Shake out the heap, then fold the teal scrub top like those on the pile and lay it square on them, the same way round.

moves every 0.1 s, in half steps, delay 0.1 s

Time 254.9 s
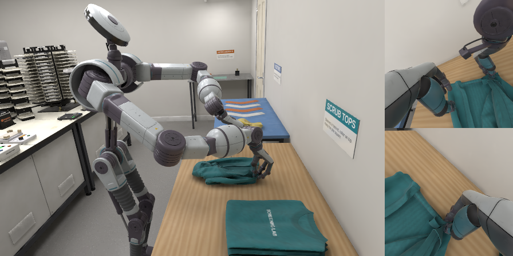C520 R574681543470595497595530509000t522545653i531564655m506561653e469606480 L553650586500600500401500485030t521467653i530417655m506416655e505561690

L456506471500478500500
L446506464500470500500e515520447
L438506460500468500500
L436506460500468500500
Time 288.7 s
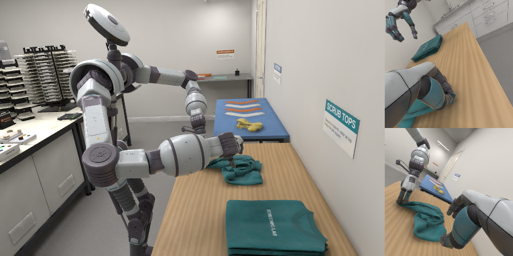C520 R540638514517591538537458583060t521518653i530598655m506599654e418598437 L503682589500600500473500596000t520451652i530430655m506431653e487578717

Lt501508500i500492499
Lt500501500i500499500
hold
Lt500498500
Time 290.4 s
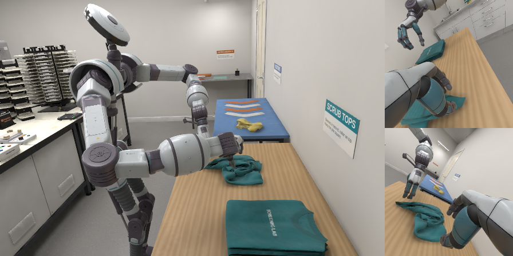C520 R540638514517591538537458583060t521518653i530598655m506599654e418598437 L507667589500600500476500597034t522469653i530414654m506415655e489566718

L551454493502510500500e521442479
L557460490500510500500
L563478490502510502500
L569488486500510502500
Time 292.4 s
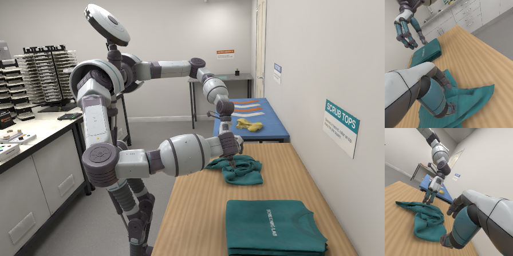C520 R540638514517591538537458583060t521518653i530598655m506599654e418598437 L535663583500599513502487599040t521472653i530412654m506412655e502556698

L490544497512508499500e514506463
L490548499508506501500
L496544500
L500534500
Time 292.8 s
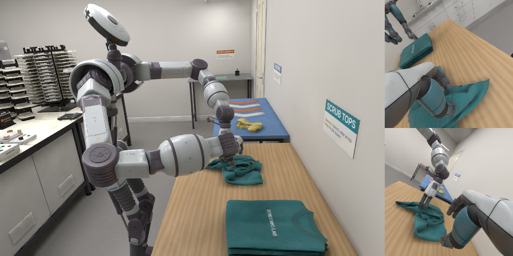C520 R540638514517591538537458583060t521518653i530598655m506599654e418598437 L533672583501598521508479597040t521472653i530412654m506412655e506558690

L498526500
L498514502
L500504500
hold
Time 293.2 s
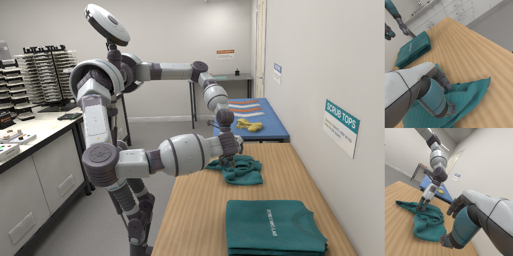C520 R540638514517591538537458583060t521518653i530598655m506599654e418598437 L533677583501598521508479597040t521472653i530412654m506412655e506561689

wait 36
Lt500497500i500501500m500503500
Lt500494500i500504500m500506500
hold
Lt500495500i500504500m500506500
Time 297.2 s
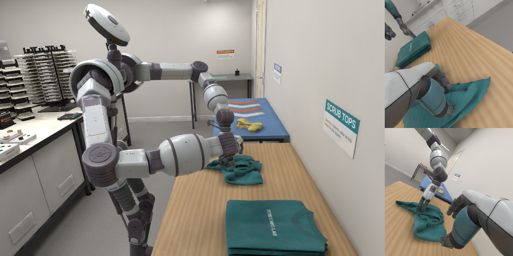C520 R540638514517591538537458583060t521518653i530598655m506599654e418598437 L533677583501598521508479597036t521470653i530413654m506414655e506561689

Lt500496500i500504500m500506500
Lt500496500i500504500m500506500
Lt500496500i500504500m500506500
Lt500496500i500504500m500506500
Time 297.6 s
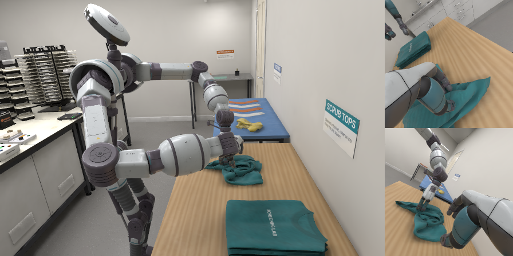C520 R540638514517591538537458583060t521518653i530598655m506599654e418598437 L533677583501598521508479597024t522464653i530418654m506422655e506561689

Lt500496500i500504500m500506500
Lt500496500i500504500m500506499
Lt500495500i500504500m500506499
Lt500495500i500505500m500506500
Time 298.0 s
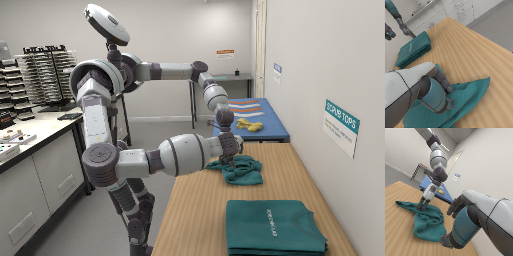C520 R540638514517591538537458583060t521518653i530598655m506599654e418598437 L533677583501598521508479597014t522460653i530423654m506429655e506561689

Lt500495500i500505500
Lt500495500i500505500m500505500
Lt500495500i500505500m500506500
Lt500495500i500505500
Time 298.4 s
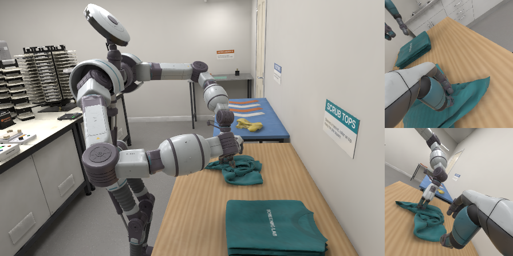C520 R540638514517591538537458583060t521518653i530598655m506599654e418598437 L533677583501598521508479597003t522455654i530429655m506435655e506561689

Lt500494500i500505500
Lt500493499i500506500
Lt500496499i500506500
Lt500495498
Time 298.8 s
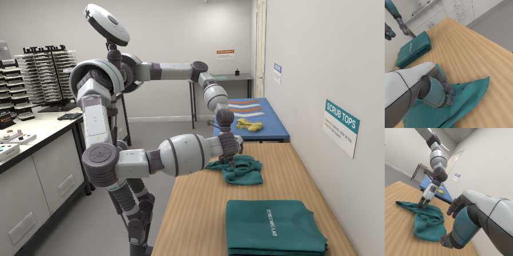C520 R540638514517591538537458583060t521518653i530598655m506599654e418598437 L533677583501598521508479597000t522453655i530433655m505437656e506561689

Lt501480493i499511495m501507496
Lt503467487i499518491m501511494
Lt505458481i498523488m501514492
L500500502
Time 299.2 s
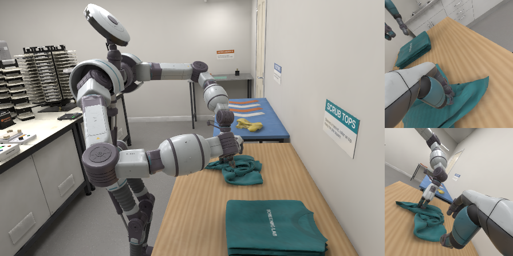C520 R540638514517591538537458583060t521518653i530598655m506599654e418598437 L533677583501598521508479597000t521452654i531440654m506438655e506561689

Li496518490
hold
hold
L500502502t506465483i498522489
hold
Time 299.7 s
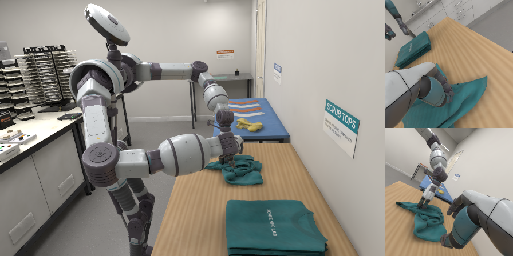C520 R540638514517591538537458583060t521518653i530598655m506599654e418598437 L533677583501598521508479597000t520447653i530437654m503439655e506561689

hold
hold
L502498502
hold
hold
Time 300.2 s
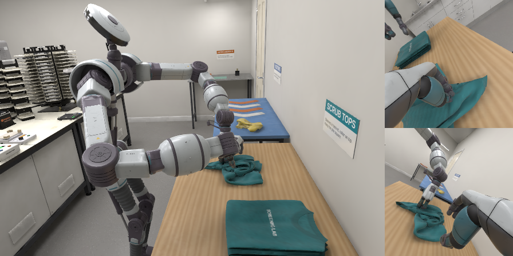C520 R540638514517591538537458583060t521518653i530598655m506599654e418598437 L533677584501598521508479597000t520447653i531438654m503439655e505561689

hold
L500502502
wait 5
L500498500
L500490502
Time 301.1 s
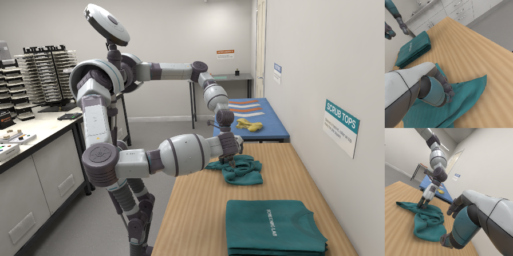C520 R540638514517591538537458583060t521518653i530598655m506599654e418598437 L533677584501598521508479597000t520447653i531438654m503439655e505562690

L500478504e499482508
L497464508e497472514
L497454512498498500500e495468520
L497454520496488500500e486470537
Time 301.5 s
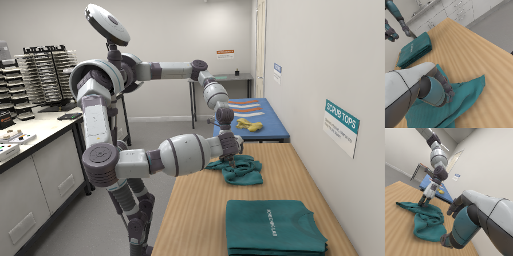C520 R540638514517591538537458583060t521518653i530598655m506599654e418598437 L533673585502598521508479598000t520447653i531438654m503439655e505559691

L498460532494478500500e479474551
L498464538492474501500e472476558
L499462540490474499500e470474560
L497462540490474499500
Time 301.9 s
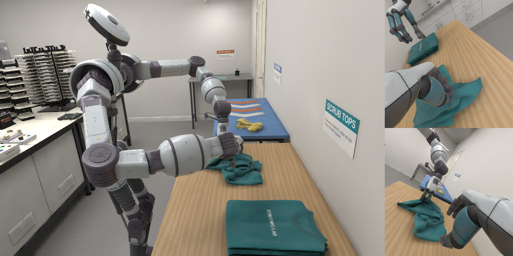C520 R540638514517591538537458583060t521518653i530598655m506599654e418598437 L533664590500599517496483598000t520447653i531438654m503439655e501553700

L495466540492472499500
L497470542492472499500
L497476546492472499500
L495484550492470497500
